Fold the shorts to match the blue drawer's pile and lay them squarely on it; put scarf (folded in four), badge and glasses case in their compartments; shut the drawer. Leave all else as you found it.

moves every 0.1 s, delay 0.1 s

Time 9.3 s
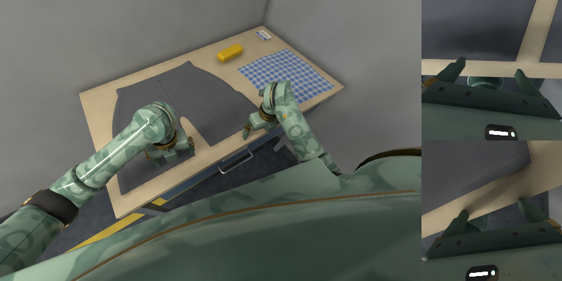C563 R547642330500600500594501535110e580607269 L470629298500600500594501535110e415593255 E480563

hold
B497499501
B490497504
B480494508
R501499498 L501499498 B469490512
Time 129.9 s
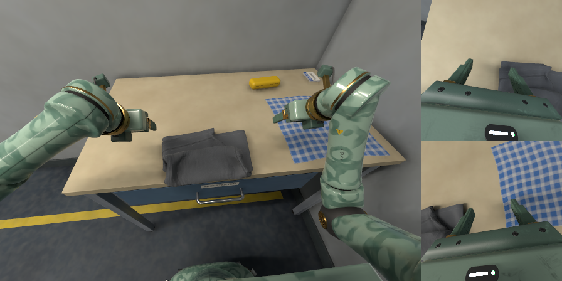C552 R560589342494582556599500511080e578603272 L447589329494582556599500510080e390572270 E494552

hold
hold
R491503499498500503489 L508501503497499499500
R481508498496499505469 L517503507494499499505
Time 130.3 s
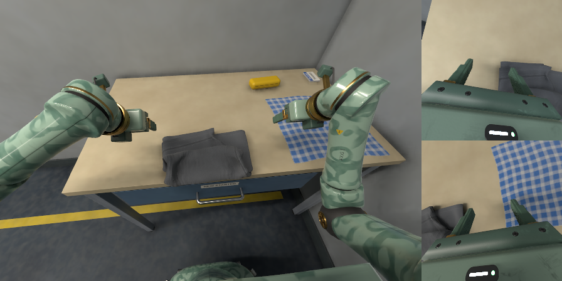C552 R559590342493583555599502511069e577604273 L448589330494583555599500511080e391571271 E494552

R472513497494499508500 L527505510491498498500
R466516496493499510479 L532506512489497497506
R461517495492499511500 L535506514487497497500
R461518495492498512481e467506494 L535507514487497497500
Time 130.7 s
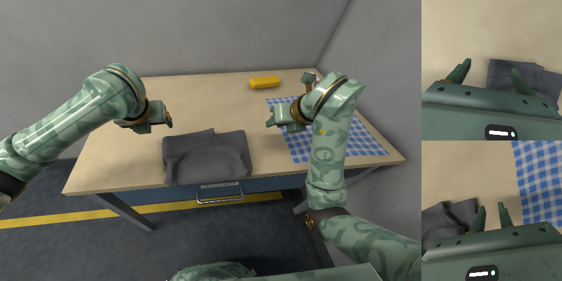C552 R545596340481586547598516511028e567606271 L460592335495591541599499515087e403568282 E494552

R462518495492498512500e465506491 L533510511489497497500
R463518495493499511492e462504489 L530515508491498497500
R465519495495499508500 L526521507494499498500
R467521496496499505500 L523525505498500499503e525518501
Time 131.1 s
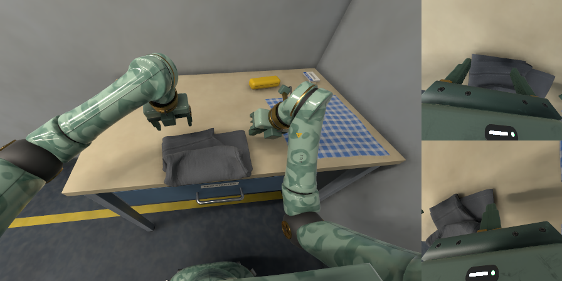C552 R529605338466587537594532511000e551608267 L473598340497596527598498519087e416568289 E494552

R476520497498500503500e469502484 L517524503e519519497
R484516498e482502486 L512520501e512515496
R492509498e493501491 L506510500e506508497
R497503499
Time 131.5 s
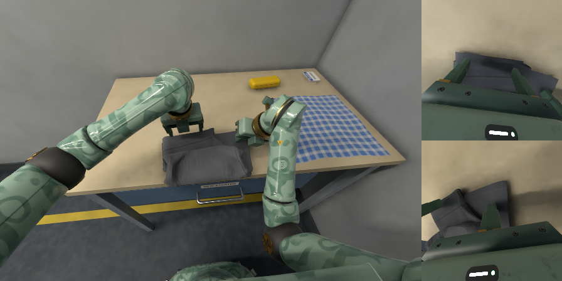C552 R521611337464586535593535510000e542608261 L479606340497596527598498518090e422574288 E494552

L500500500
hold
hold
hold
R500501499 L500502500
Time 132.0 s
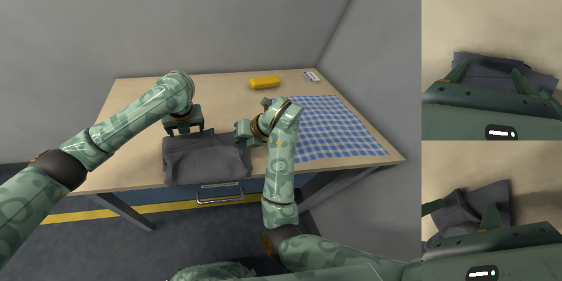C552 R521612337464586535593534510000e542608261 L479607341497596528598498518090e422574287 E494552

R500503499 L500506500
R500504500 L500509501
R500505500e504502498 L500511502
R500505500e508503499 L500510501
